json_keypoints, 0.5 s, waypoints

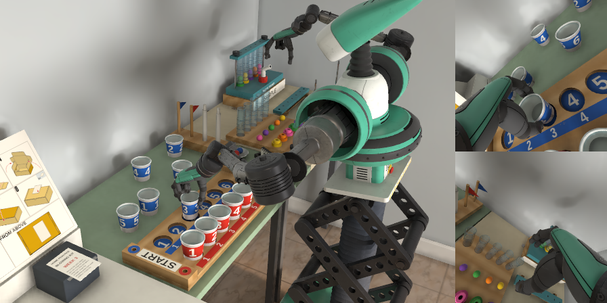R 491 -422 308, 6 0 -100, 100 0 6, 82, tips 15 -1 124, 24 95 125, 6 95 126, -10 41 66, -22 39 60. L 427 309 85, 1 4 -100, -100 -1 -1, 47, tips 15 -15 124, 24 -77 125, 6 -77 125, -10 -43 56, -22 -42 51. Base. Camera -326 1420 998, 43 -76 -49, -87 -50 2
{"right": {"points": [484.3, -421.8, 428.3, 440.4, -422.5, 305.6, 541.9, -422.2, 311.3], "thumb": [15.0, -1.4, 124.2], "index": [23.8, 95.5, 125.2], "middle": [6.2, 95.0, 125.7], "ring": [-9.7, 40.6, 65.8], "little": [-21.7, 39.4, 59.5]}, "left": {"points": [425.6, 303.9, 205.0, 393.0, 308.4, 84.8, 460.3, 309.2, 85.4], "thumb": [15.2, -14.9, 124.3], "index": [24.0, -77.0, 125.4], "middle": [6.3, -77.3, 125.2], "ring": [-9.8, -42.7, 56.1], "little": [-21.7, -41.7, 50.7]}, "base": [0.0, 0.0, 0.000]}

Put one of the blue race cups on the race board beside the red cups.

{"right": {"points": [484.3, -421.9, 428.2, 440.2, -422.5, 305.5, 542.1, -422.2, 311.3], "thumb": [14.9, -1.4, 124.1], "index": [23.8, 95.3, 125.8], "middle": [6.2, 95.2, 125.7], "ring": [-9.7, 40.6, 65.5], "little": [-21.5, 39.4, 59.6]}, "left": {"points": [425.4, 304.0, 190.3, 400.3, 308.6, 70.2, 452.7, 309.2, 70.7], "thumb": [16.1, -25.6, 123.2], "index": [23.7, -72.3, 125.0], "middle": [5.9, -71.6, 124.1], "ring": [-9.9, -43.0, 56.1], "little": [-21.4, -41.7, 50.6]}}
